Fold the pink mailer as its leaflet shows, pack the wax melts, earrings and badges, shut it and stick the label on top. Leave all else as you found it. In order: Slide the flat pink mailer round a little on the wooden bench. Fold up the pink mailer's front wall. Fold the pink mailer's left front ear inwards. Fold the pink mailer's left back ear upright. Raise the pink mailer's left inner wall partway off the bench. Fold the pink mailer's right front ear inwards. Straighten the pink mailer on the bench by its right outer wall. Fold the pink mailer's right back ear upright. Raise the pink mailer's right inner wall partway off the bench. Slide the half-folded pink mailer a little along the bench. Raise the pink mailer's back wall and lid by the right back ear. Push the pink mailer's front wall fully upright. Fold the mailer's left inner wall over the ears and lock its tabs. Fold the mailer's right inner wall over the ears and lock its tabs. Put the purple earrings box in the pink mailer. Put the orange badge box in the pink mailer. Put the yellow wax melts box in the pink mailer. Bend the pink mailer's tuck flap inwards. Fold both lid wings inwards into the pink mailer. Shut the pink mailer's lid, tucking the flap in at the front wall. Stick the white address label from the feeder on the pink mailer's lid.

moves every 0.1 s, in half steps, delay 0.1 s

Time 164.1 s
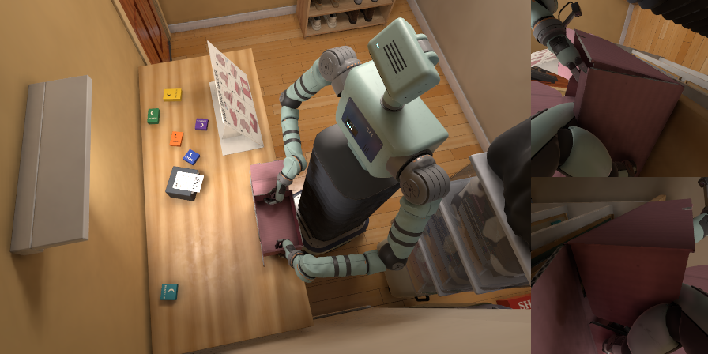C567 R495817357430571502504507400000t510530604i517539604m502541604e521776451 L506817302453588494519503402005t511471603i517454603m504452603e599774289

hold
L495528497i500504499
hold
L495526497499500504500
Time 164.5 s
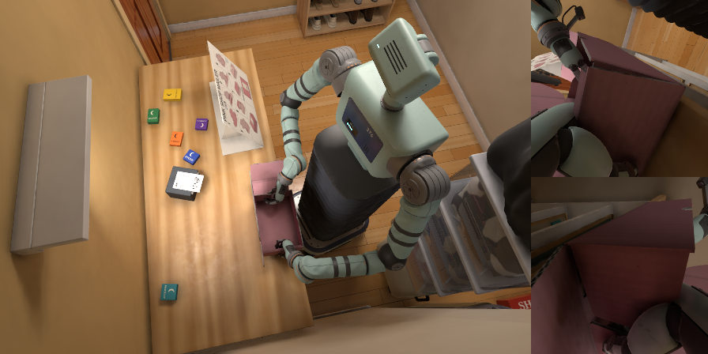C567 R495817357430571502504507400000t510530604i517539604m502541604e521776451 L506817303452588495518504402005t511472604i517455603m504453603e599774289

L494526499493498505500
L494526501489496504500
L496526501489496502500
hold
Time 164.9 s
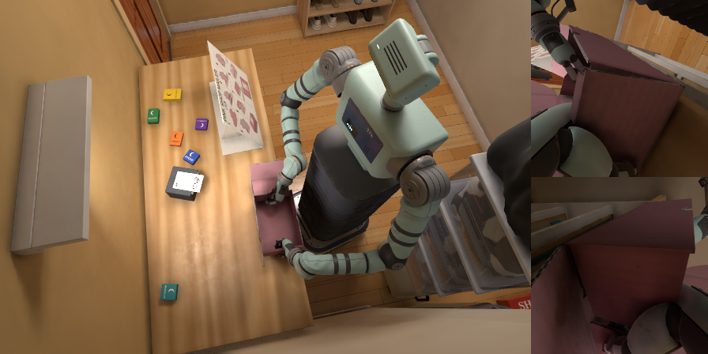C567 R495817357430571502504507400000t510530604i517539604m502541604e521776451 L506818302454587485522495403005t511472604i517455604m504453603e600775289

hold
L496522499501500504500
hold
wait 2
L496524499
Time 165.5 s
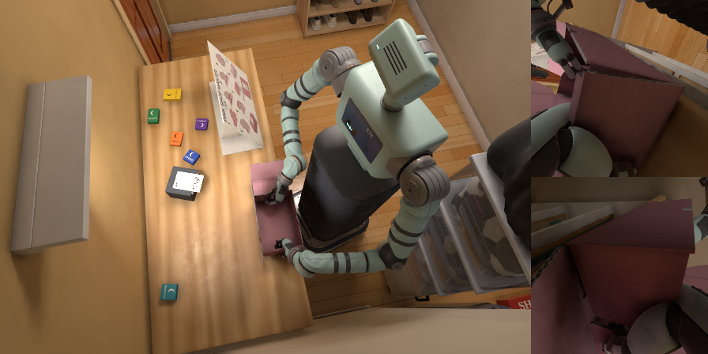C567 R495817357430571502504507400000t510530604i517539604m502541604e521776451 L506818302454587485522495403005t511472604i517455604m504453603e600775290

L496526499
L496528499
hold
hold
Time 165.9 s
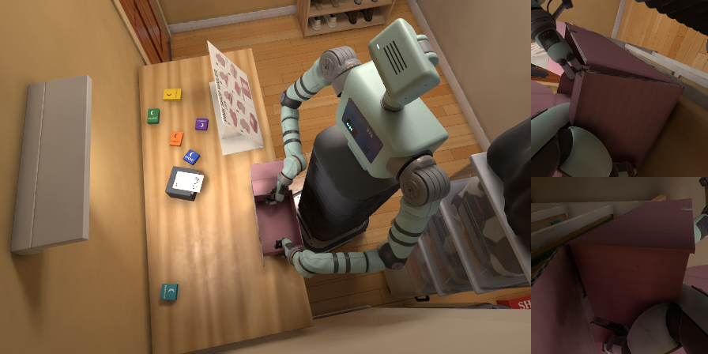C567 R495817357430571502504507400000t510530604i517539604m502541604e521776451 L506818303454588485523495403005t510472604i517455604m504453603e600775290

hold
hold
L496528499
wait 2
L494528499505504505500t504488496i500503499m500499500
L495528497511506506500t504489497i500502499
L497528495514508509500t503490497i500501499
L495530493518512510500
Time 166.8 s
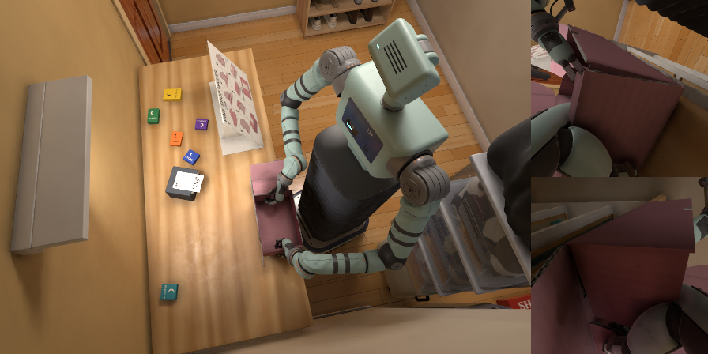C567 R495817357430571502504507400000t510530604i517539604m502541604e521776451 L506818303454588489521499402007t510474604i517455603m504452603e599774289

L496530491521512509500t503489497
L497530487521514509500i500499501
L497530485520514511500
L496504491502500500500m500499501
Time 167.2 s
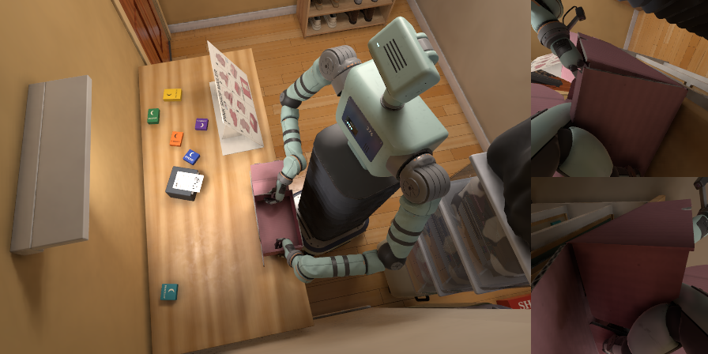C567 R495817358430571502504507400000t510530604i517539604m502541604e521776451 L506818304452588498516507402012t510479605i517455603m504452603e598774288

L496504491498498498500
hold
Lt501490497i500501499
Li500502499
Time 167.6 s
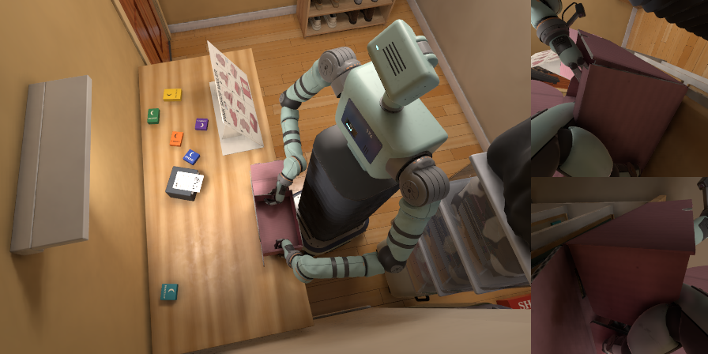C567 R495817357430571502504507400000t510530604i517539604m502540604e521776451 L506818303454589495519504402009t512474604i517454604m504451604e599773288

hold
hold
Li500501500
L497512495507506504500t501484495i500504498m500502499
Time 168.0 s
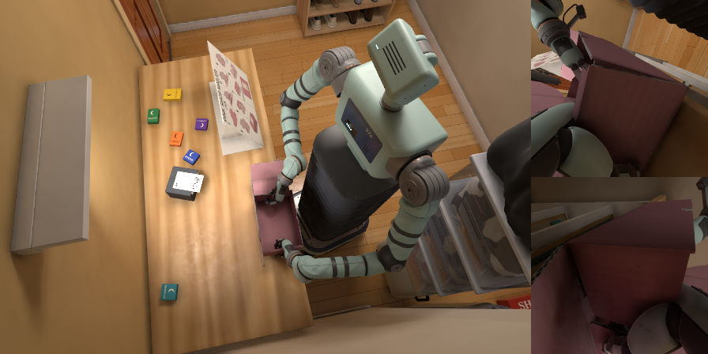C567 R495817357430571502504507400000t510530604i517539604m502540604e521776451 L505818303454588496518505402010t512475604i517454604m504451604e598773288

L497520493511508506500t501483495i500505498
L498526491512510509500t502482495
L498532489512510511500
L499532487512510511500
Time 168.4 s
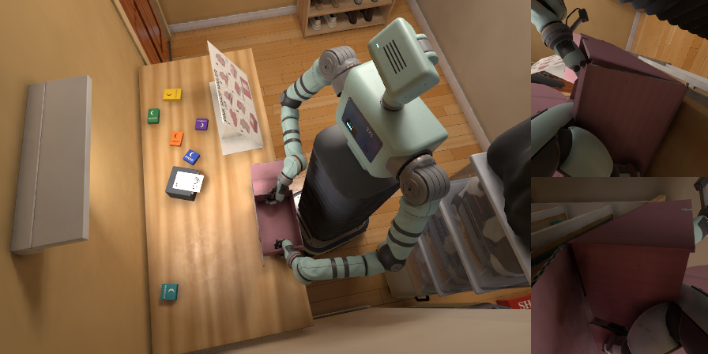C567 R495817358430571502504507400000t510530604i517539604m502541604e521776451 L505818304452587500516508402010t512477605i517456603m504453604e598773288

L499532485t502480494
L499530485
hold
hold
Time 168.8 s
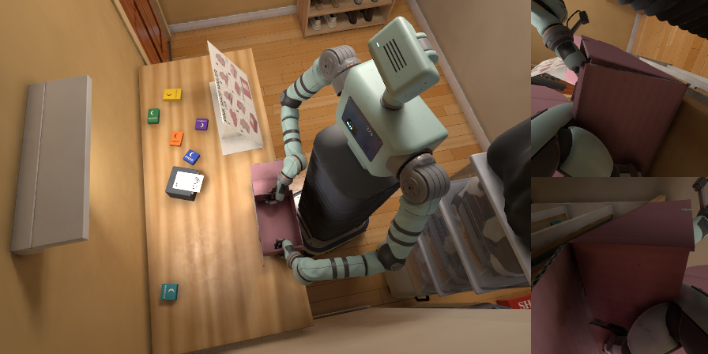C567 R495817357430571502504507400000t510530604i517539604m502541604e521776451 L505818304451587500515508402010t513477605i517456603m504453603e598773287

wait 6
L499528485t502476492i500505498m500502499
L499520487508506508500t504467486i499511495m500505498
L499514487505504507500t504467485i499512494m500505498
L498510489503506507500t504466484i499514493m500505497
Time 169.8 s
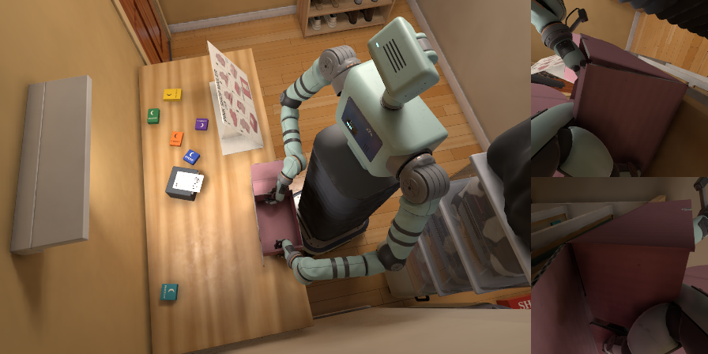C567 R495817357430571502504507400000t510530604i517539604m502541604e521776451 L505817303452588497517506402006t513474604i517457603m504455603e598773287

L498508491502506509500
L499506494507504508500
Lm501504498
L499504494
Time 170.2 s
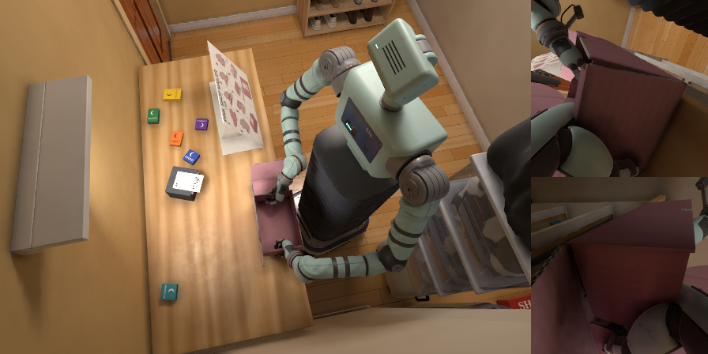C567 R495817357430571502504507400000t510530604i517539604m502541604e521776451 L505817303451587495518504402004t514473604i518457603m504455602e599773287

hold
L499506494507506506500
R496516501
hold
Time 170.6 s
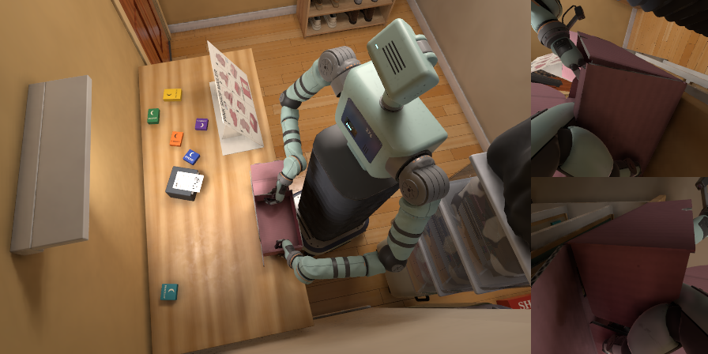C567 R495817357430571502504507400000t510530604i517539604m502541604e521776451 L505817303451587495517504402004t514473604i518457603m504455603e599773288

hold
Lt503470486i498511494
L499512494t502472488i498510495m499503499
L499518494t502474489i499509496
L499522494t502475489i501508496m500502499
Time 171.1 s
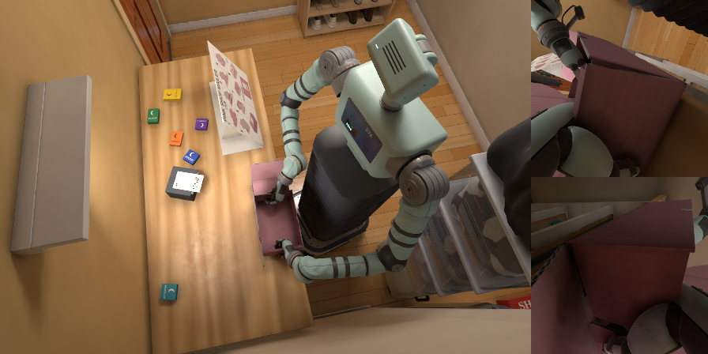C567 R495817357430571502504507400000t510530604i517539604m502541604e521776451 L505817303451587495517504402004t513473604i516457603m504455603e599773288

L499524494t502475490
R495516497 L497526493t502476490
Li499506497
L499526494t502476491m500501500
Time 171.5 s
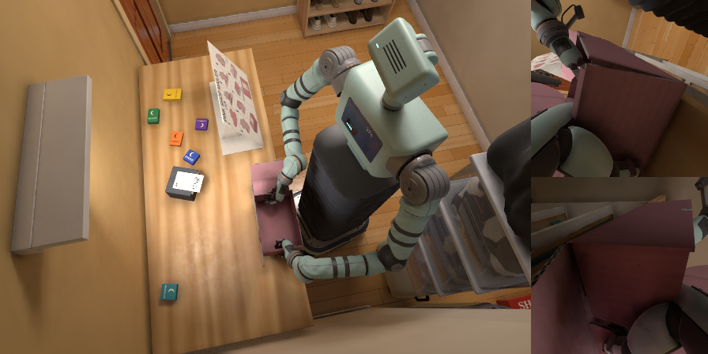C567 R495817357430571502504507400000t510530604i517539604m502541604e521776451 L505818303452587495518504402004t513474604i517457603m504456602e599773287

L499528494507506508500
L497528493501502506500t502477491
L497526493497500505500
L497526495495500505500
L497526497495500505500
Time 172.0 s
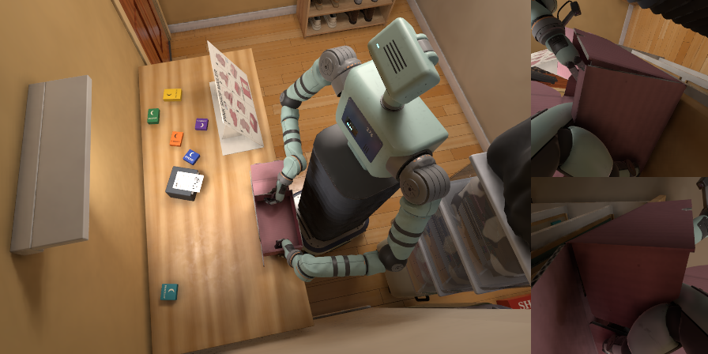C567 R495817357430571502504507400000t510530604i517539604m502541604e521776451 L505818303453588490520500402004t512472604i517456603m504455603e599773288

L497524497499500506500
hold
hold
Re514506503
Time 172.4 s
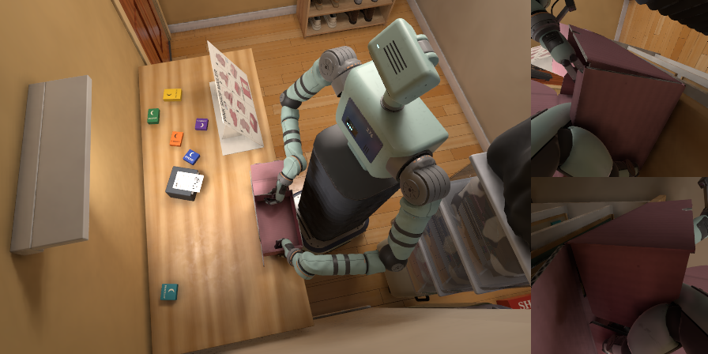C567 R495817357430571502504507400000t510530604i517539604m502541604e521776451 L505818303453587488521497402004t512472604i517456603m504454603e599774288

Re542520503 L497524497
Re571532501 L497526497
Re584532498
Re588528491
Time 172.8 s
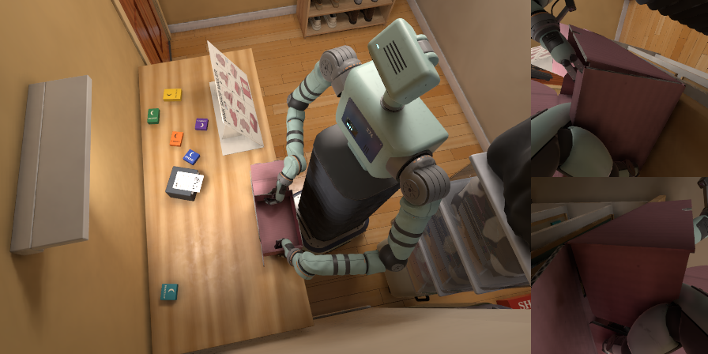C567 R495817357430571502504507400000t510530604i517539604m502541604e533781451 L505818303453587488521497402004t512472604i517456603m504455603e599774288

Re574522490
hold
hold
L497526497
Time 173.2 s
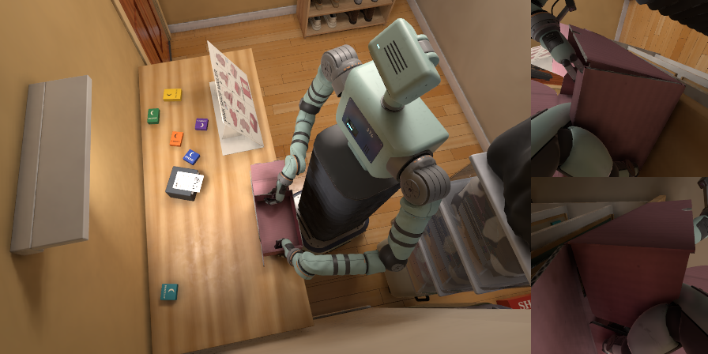C567 R495817357430571502504507400000t510530604i517539604m502541604e541784449 L505818303453587488521497402004t512472604i517456603m504455603e599774288

hold
Rt506528487i498483491
R494512501t503514495i499492496m501497498
R496508501t500499500i500500499m500501500
R496502501t500499500i500501500
R496496499t500499500i501502500m500502500
R496492499t500499500i501502500m500502500
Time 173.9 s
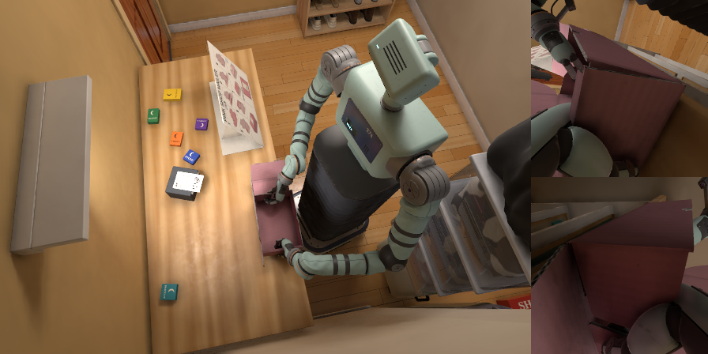C567 R495817357430571502504507400001t510528604i517541604m502542604e542784449 L505818303453587488521497402004t512472604i517456603m504455603e599774288

R498488500
R514472503t501494500i501510500m499509500
R533452507t502495500i500511500m500508500
R531446507492502490500t502495500i500510500m501508500
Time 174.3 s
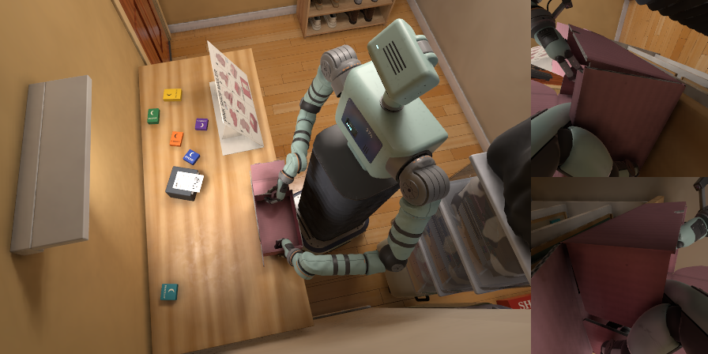C567 R498811359428570502504507400010t510525604i518547604m501548604e545784451 L505818303453587488521497402004t512472604i517456603m504455603e599774288

R516450503480508477500t502492500i500511501m501510501
R504454501476512470500t501488500i500513501m501514501
R502456502474512468500t501489500i500512501m501513501
R500456502474512468500t500494500i500508500
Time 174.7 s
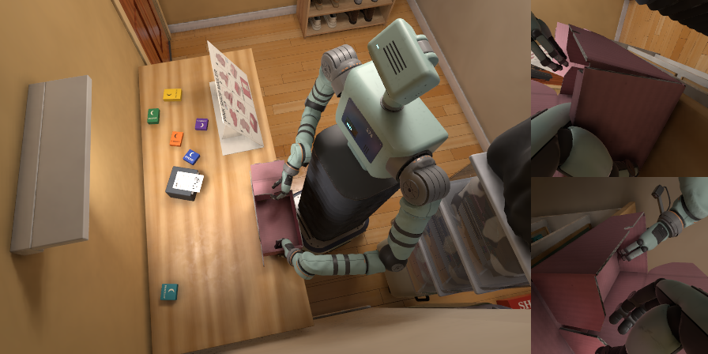C567 R503802360439579496499494400030t512517604i518560605m502559605e548785451 L505818303453587488521497402004t512472604i517456603m504455603e599774288

R499456504474512468500t500502500i500499500m501500500
R493454533482510478500t500498500i500503500m500503500
R480448573t500492500i500508500m500508500
R470454598i500509500m500509500
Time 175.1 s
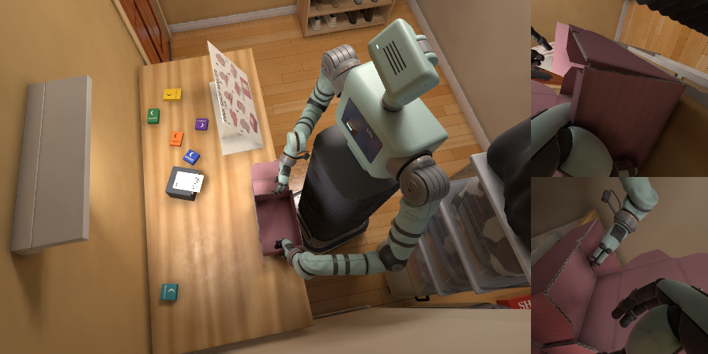C567 R503790366457589485488478403043t512511604i518567606m503567605e550783458 L505818303453587488521498402004t512472604i517456603m504454603e599774288

R466464607500500500500
R465486611493502496500e511446619
R468508610482504490500e542430626
R475542597467508483500e561422614
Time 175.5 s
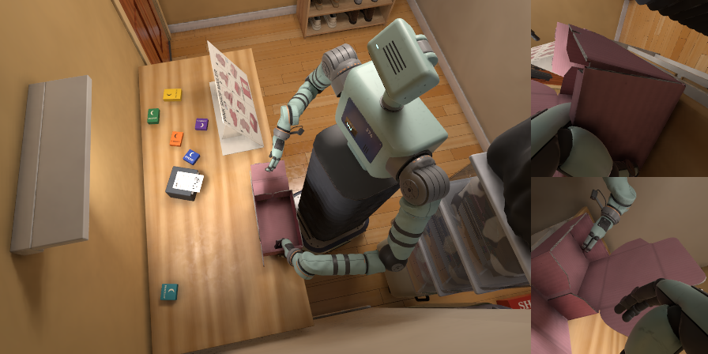C567 R497785390459589480486473405058t512504604i518574606m503575605e552772483 L505818303453587488521497402004t512472604i517456603m504455603e599774288

R483576578455510480500e548418597
R487582550457512482500
R487568520470512485500e471456537
R490560500480512487500e532530474
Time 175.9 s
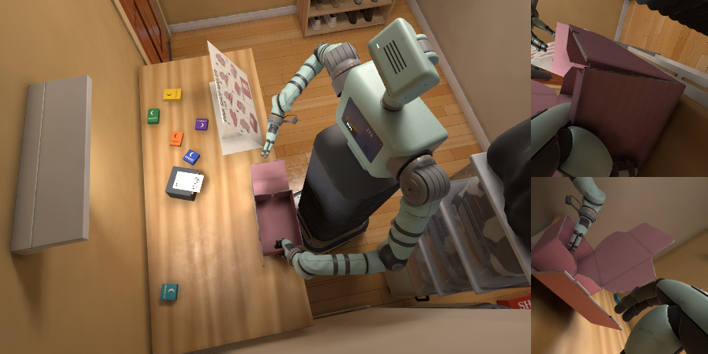C567 R495799404469584456475448418058t512504604i518574606m503575605e554757498 L505818303453587488521497402004t512472604i517456603m504455603e599774288

R497556495482508490500e590576428
R504550493479506491500e580566423 L499526496
R500532492485504495500e539534453
hold
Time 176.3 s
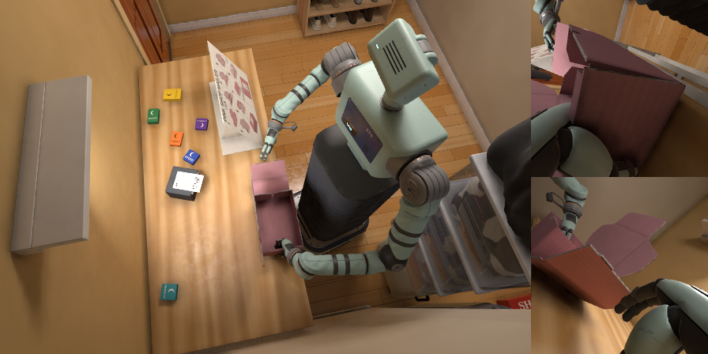C567 R495810404472579445466439429058t512504604i518574606m503575605e569770485 L505818303453587488521498402004t512472604i517456603m504454603e599774288

hold
hold
hold
hold
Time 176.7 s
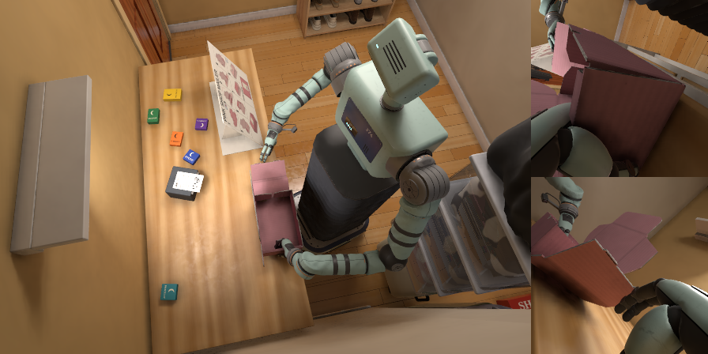C567 R495811404473579445466438429058t512504604i518574606m503575605e569770485 L505818303453587488521497402004t512472604i517456603m504455603e599774288

hold
R498500491
hold
hold
hold
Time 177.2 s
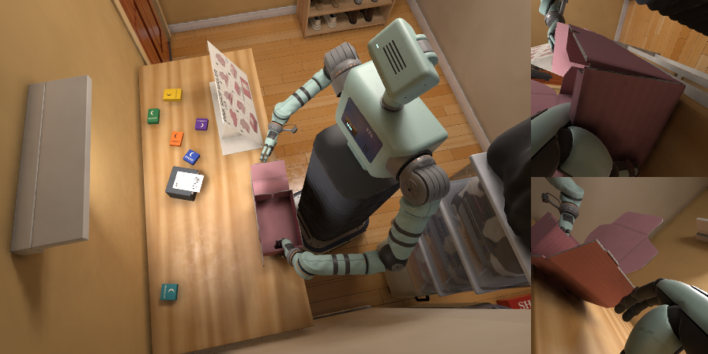C567 R495811403472579445466438429058t512504604i518574606m503575605e569770484 L505818303453587488521497402004t512472604i517456603m504454603e599774288

L497522495t503481493i500506498m500501499
L497514495t503483494i500505499
L497508495i500504499m500501500
R497498495 L498506498t502485495m500501500
L498504498
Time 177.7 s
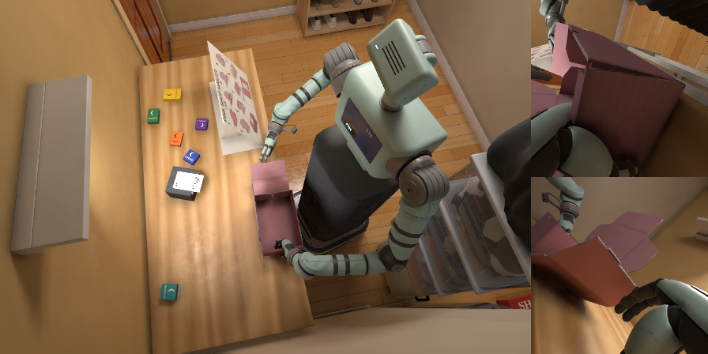C567 R495811403473579445466438429058t512504604i518574606m503575605e569770485 L505818302453587488521498402005t512472604i517455604m504453604e600774288

L498502498t502486495
hold
L498502500t501487496i500505498
hold
Li500504498
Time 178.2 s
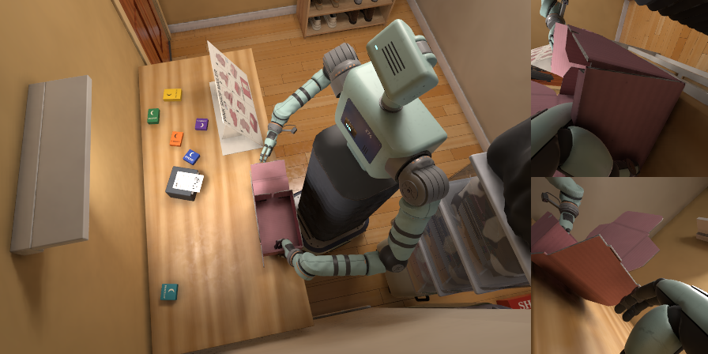C567 R495811403473579445466438429058t512504604i518574606m503575605e569770485 L505818302452587488520498402005t513472604i517455604m504453604e600774288

hold
hold
hold
L498508500
L498514500
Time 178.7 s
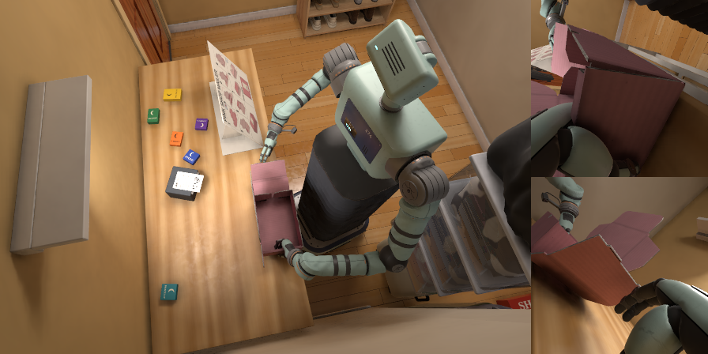C567 R495811402473579445466438429058t512504604i518574606m503575605e569770484 L505818302452587488520498402005t513472604i517454604m504453604e600774288

L498518500
L498522498
L498522498
L498524498
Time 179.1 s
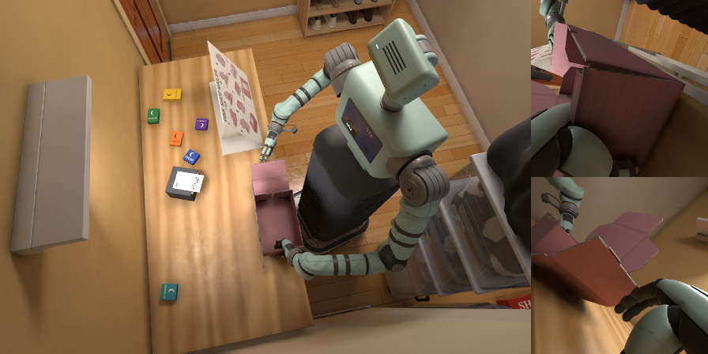C567 R495811403473579445466438429058t512504604i518574606m503575605e569770484 L505818302452587488521498402005t512472604i517455603m504454604e600774288

hold
L498526498m500501500
hold
hold
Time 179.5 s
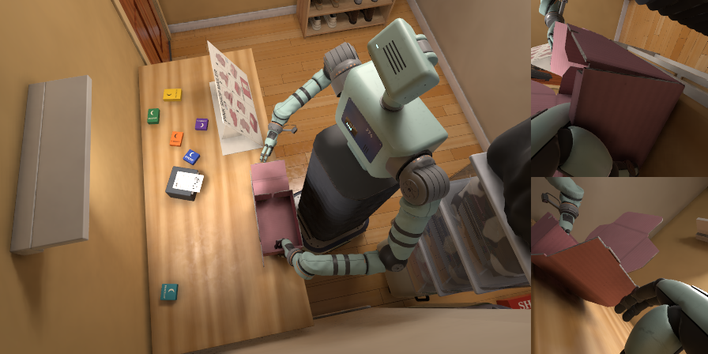C567 R495811403473579445466438429058t512504604i518574606m503575605e569770484 L505818303453588487521497402005t511472604i517455603m504454604e599773288

Lm500500499
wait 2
L497518497m500501500
L497512497
L497506497
L498500498t502490497i500503499
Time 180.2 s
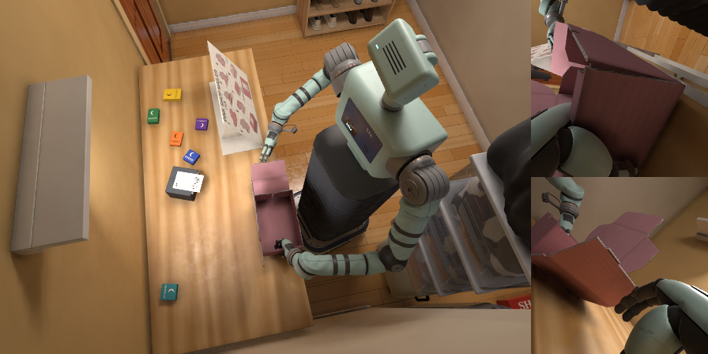C567 R495811403473579445466438429058t512504604i518574606m503575605e569770484 L505818302453588488521497402005t512472604i517455603m504453604e600773287

L498500500t500497499i500501500m500501500
L498500500t499501500i500500499m500500499
Lt499502500i500499500m500499500
Lt499502500i500498500m500497500
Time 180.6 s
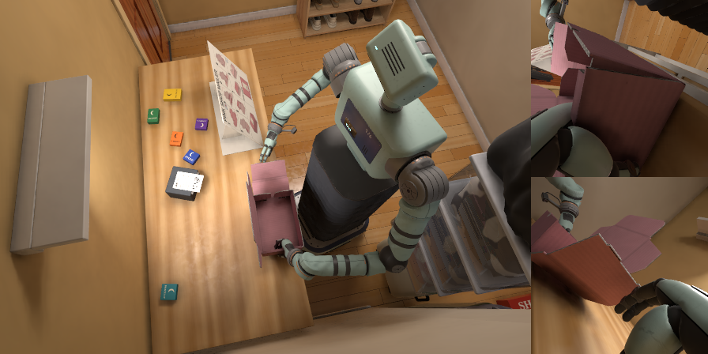C567 R495811402473579445466438429058t512504604i518574606m503575605e569770485 L505818302452587488520498402007t512473604i517454604m504453604e600774288

Lm500498500
hold
hold
hold
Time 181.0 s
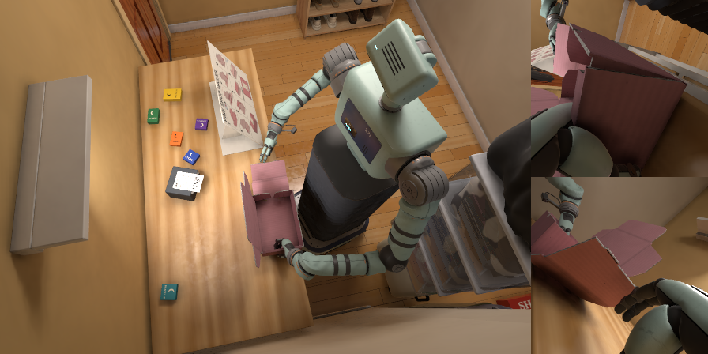C567 R495811403473579445465438429058t512504604i518574606m503575605e569770485 L505818303451587488520498402012t512475604i518451604m504450604e600774288

hold
L500502498503502503500t501499500i500496501m500502501
L501500496507504504500
Lm500498501
